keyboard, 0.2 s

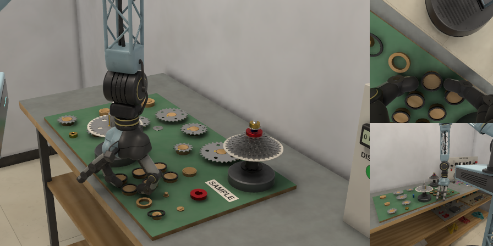R -135 717 1149, 0 100 0, -91 0 42, 45, tips 0 -36 158, 30 125 157, 0 33 160, -30 122 159. Camera 740, 0 42 91, 100 -1 0

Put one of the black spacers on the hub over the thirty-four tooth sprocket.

> x9 thumb 0 5 0 middle 0 -5 0 ring 0 -1 1
